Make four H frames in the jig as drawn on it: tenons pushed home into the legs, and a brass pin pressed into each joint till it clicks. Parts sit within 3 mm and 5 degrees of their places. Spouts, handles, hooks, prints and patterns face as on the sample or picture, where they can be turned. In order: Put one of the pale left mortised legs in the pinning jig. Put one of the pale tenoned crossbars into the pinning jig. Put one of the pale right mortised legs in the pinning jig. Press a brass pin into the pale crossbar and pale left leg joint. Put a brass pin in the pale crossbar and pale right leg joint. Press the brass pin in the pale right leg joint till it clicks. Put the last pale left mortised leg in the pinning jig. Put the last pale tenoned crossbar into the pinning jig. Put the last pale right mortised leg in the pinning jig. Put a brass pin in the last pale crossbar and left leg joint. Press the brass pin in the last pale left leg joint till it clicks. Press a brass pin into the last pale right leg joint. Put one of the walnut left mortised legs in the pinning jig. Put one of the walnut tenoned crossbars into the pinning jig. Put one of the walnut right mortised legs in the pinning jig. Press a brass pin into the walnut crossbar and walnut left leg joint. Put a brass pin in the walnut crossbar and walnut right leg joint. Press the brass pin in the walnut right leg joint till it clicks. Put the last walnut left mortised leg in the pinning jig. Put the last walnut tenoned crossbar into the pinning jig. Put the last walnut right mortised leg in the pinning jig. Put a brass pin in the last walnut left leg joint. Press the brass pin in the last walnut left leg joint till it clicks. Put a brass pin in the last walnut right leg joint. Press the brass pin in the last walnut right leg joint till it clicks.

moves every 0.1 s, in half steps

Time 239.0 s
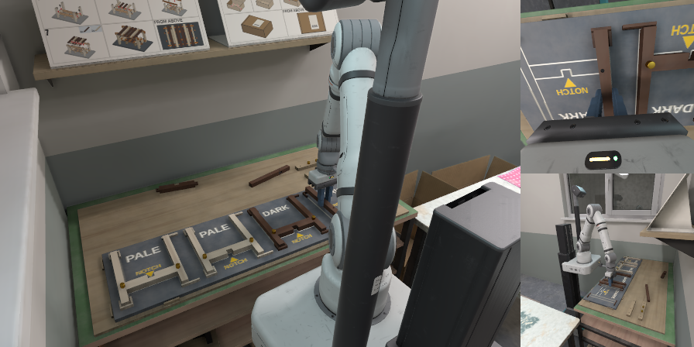C531 R551677495500600501411500454016e549540446

R500516498502498500500
R500516500
R500514500
R500510500500500500510
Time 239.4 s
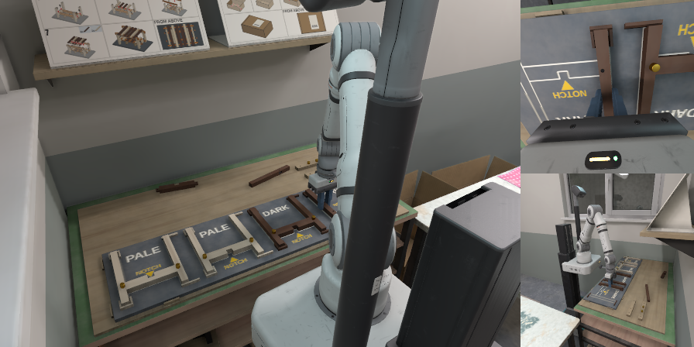C531 R551681495500600502412501453016e550542448

R500506500
hold
hold
hold
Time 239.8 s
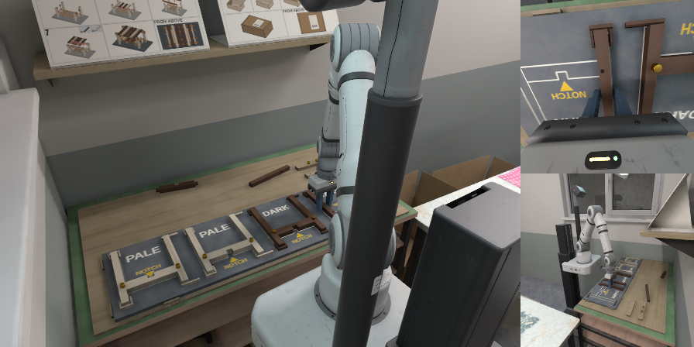C531 R551682495500600502412501453026e550542449

hold
R500484500
R496468501
R480460506500494500500
